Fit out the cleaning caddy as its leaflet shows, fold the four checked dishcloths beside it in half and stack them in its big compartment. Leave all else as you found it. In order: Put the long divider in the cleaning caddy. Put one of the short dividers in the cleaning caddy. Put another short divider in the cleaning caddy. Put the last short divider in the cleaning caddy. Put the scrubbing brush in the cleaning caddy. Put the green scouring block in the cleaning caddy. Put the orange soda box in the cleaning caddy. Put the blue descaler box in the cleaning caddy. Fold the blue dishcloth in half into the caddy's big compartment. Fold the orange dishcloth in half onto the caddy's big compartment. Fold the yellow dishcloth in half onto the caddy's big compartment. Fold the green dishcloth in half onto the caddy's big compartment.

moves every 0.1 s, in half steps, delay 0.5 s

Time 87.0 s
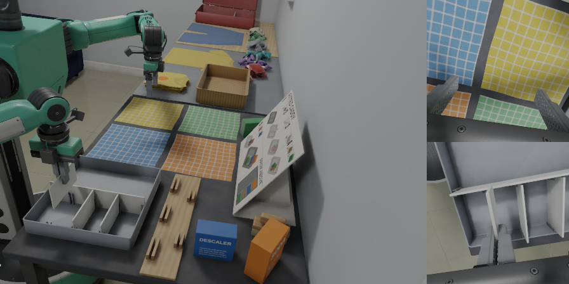C532 R411650419501600500599499485003e340606361 L453645562500600500506500600110e429600651

hold
hold
hold
R499502503
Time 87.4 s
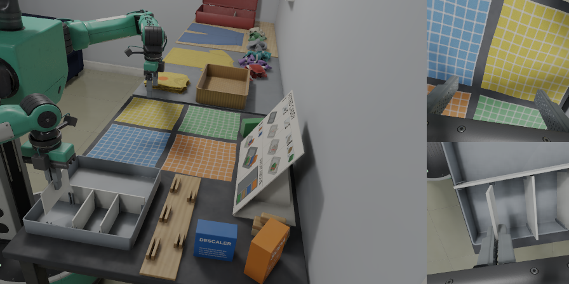C532 R410652418501600500599499485003e338606361 L453645562500600500506500600110e430600651

R499506503
R498508501
R498508501
R498508501
R498508501
R498510501
R498510501
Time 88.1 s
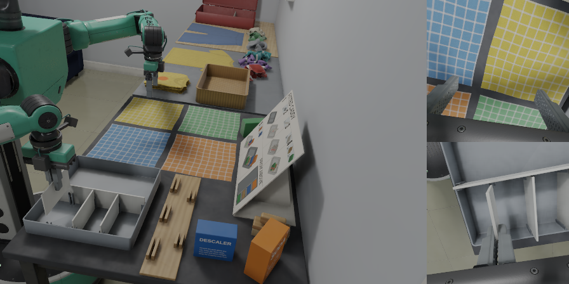C532 R410654419501600500599499485003e338606361 L453645562500600500506500600110e430600651

R497510502
R497508502
R498508501
R498510501
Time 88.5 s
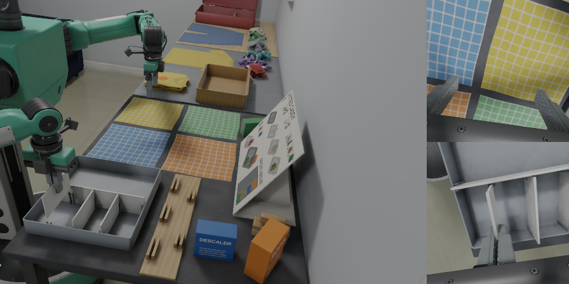C532 R410656419501600500599499485003e338606361 L453645562500600500506500600110e430600651

R498510501
R498510501
R498510501
R498508501
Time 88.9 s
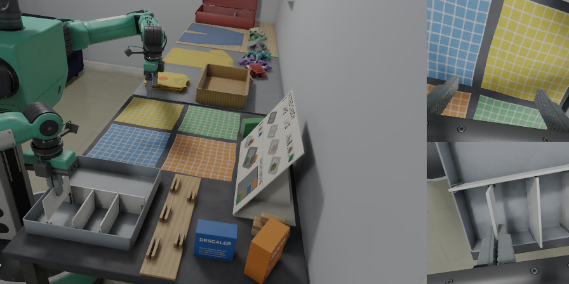C532 R410659419501600500599499485003e338606361 L453645562500600500506500600110e430600651

R498508501
R498512501
R498512501
R498512501
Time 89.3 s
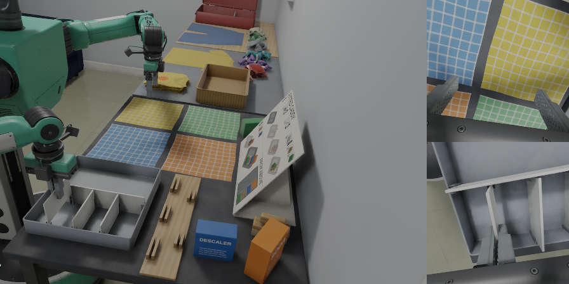C532 R410661419500600500599500485003e338606361 L453645562500600500506500600110e430600651

R498512501
R498512501
R498510501
R498510501
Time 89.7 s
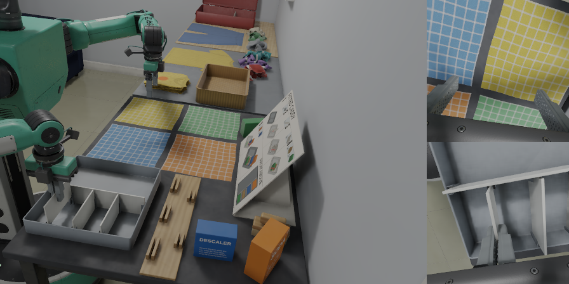C532 R410664419501600500599499485003e338606361 L453645562500600500506500600110e430600651

R498512501
R498512501
R498510501
R498510501
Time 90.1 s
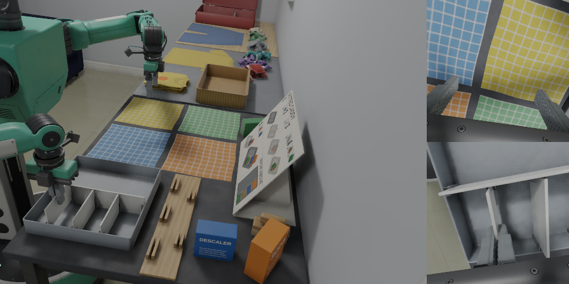C532 R410666419501600500599499485003e338606361 L453645562500600500506500600110e430600651

R498512501
R498512501
R498512501
R498510501
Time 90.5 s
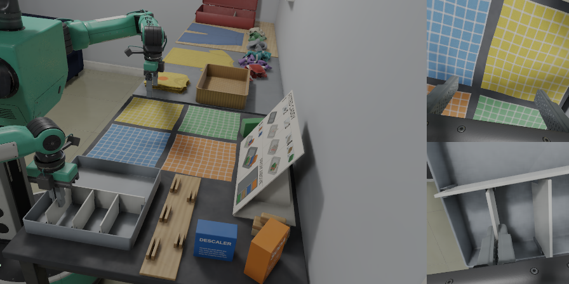C532 R410669419501600500599499485003e338606361 L453645562500600500506500600110e430600651

R498498501
hold
hold
hold
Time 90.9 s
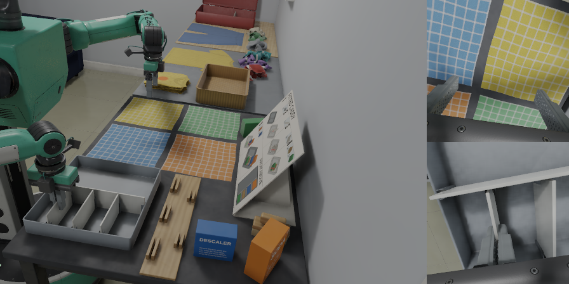C532 R410671419501600500599499485003e338606361 L453645562500600500506500600110e430600651

hold
hold
R499498503500500500517
hold
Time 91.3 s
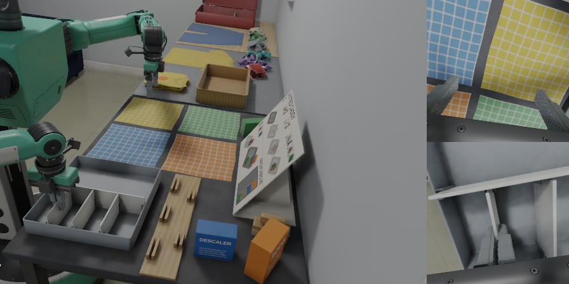C532 R410671419501600500599499485003e338606361 L453645562500600500506500600110e430600651

hold
hold
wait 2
R498482501
R498464501500500500503
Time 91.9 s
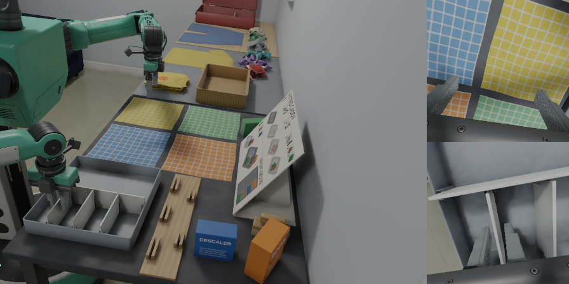C532 R410671419501600500599500485020e339606361 L453645562500600500506500600110e430600651

R500446500
R504434499499498498500
R523438501496492498500
R544452504491484497503
R563470503485476496500
R574484502484472494500
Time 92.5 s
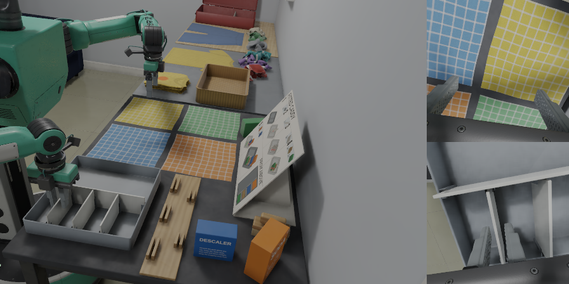C532 R410666419501600500599500485023e338606361 L453645562500600500506500600110e430600651

R578488504484470494500
R578490504482470495503
R578488504481470494500
R578488504483470493500e577504517
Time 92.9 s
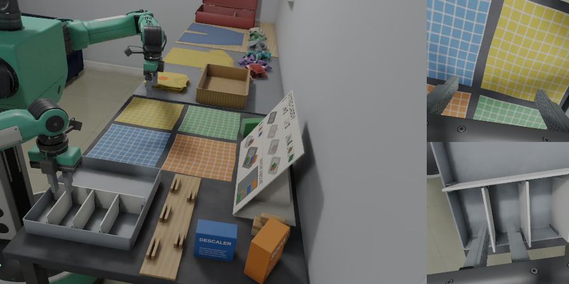C532 R417654419503600496600497494026e349607360 L453645562500600500506500600110e430600651

R578488504483472493500
R580488503483472493500
R578488504484470494500
R578488504484470494504
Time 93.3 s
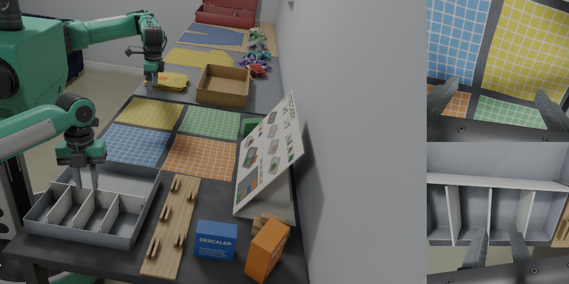C532 R434652419508598484598494517029e368611362 L453645562500600500506500600110e430600651

R579488506483470493500
R579488506483470493504
R579486506483470493500
R581488505483470493500
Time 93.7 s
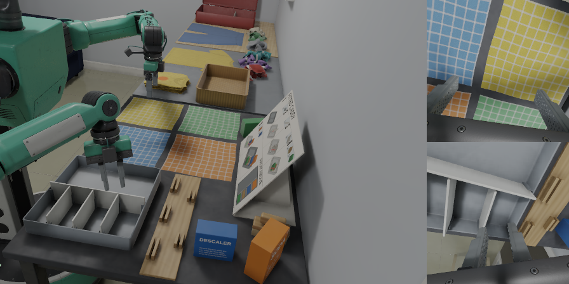C532 R454650419518595474591494542029e383611367 L453645562500600500506500600110e429600651

R583492504484472491500e543492524
R584496502486474490500
R586502501489476488500
R590508501491476487503
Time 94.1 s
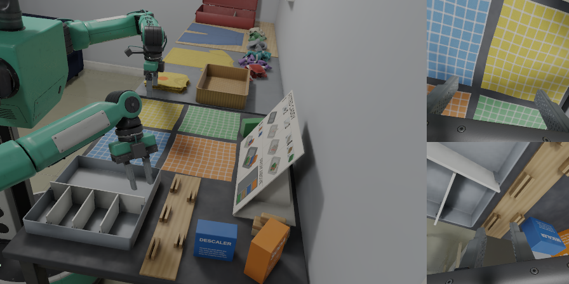C532 R472647420529590468579497562034e394612372 L453645562500600500506500600110e429600651

R592512500493478486500
R592514500493478486500
R590514501493478486500
R590512501494478485500
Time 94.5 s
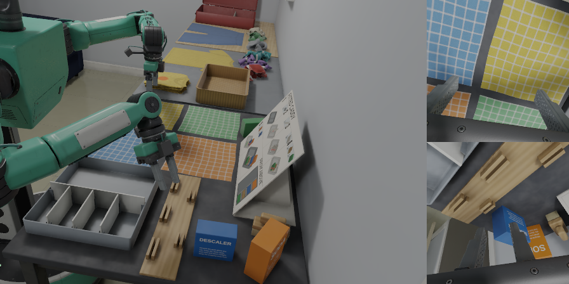C532 R491647420541585466565499576034e402611376 L453645563500600500506500600110e429600651

R590512501494478485500
R590512501493478486500
R583510501494480487500
R573508500495482489500
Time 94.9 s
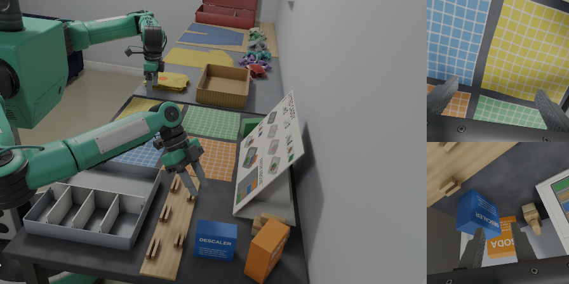C532 R512650420554578469551499586037e409613381 L453645562500600500506500600110e429600651

R556506500496486491500
R537506501497490492500
R517502500
R504500499501498497500
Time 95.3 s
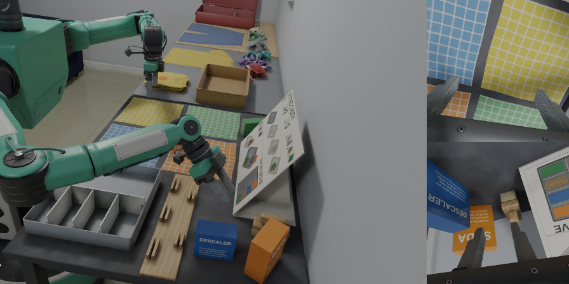C532 R531653420566571475537499593037e416616387 L453645562500600500506500600110e429600651

hold
hold
hold
R500500500
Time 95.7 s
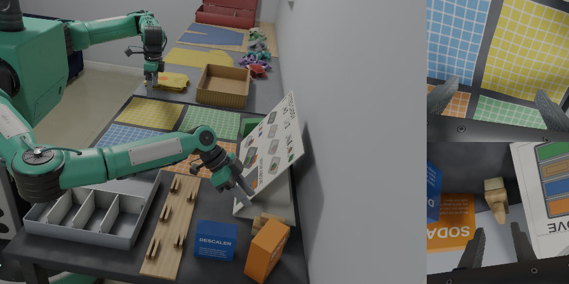C532 R541655420571567478530500596037e419617391 L453645562500600500506500600110e429600651

R503502501
R504504499
R504506499
R504506499
R504506499
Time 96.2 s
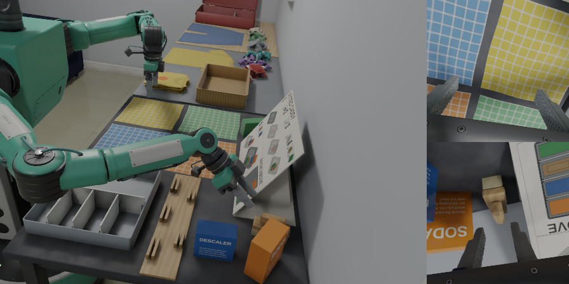C532 R541655420571567479529500596037e419618391 L453645563500600500506500600110e429600651

R506506498
R506506498
R504506499
R504506499
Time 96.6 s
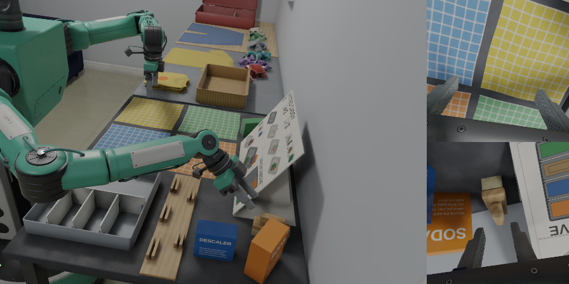C532 R542656420571567479529500596037e420618391 L453645563500600500506500600110e429600651

R504506499
R504506499
R505506497
R505506497
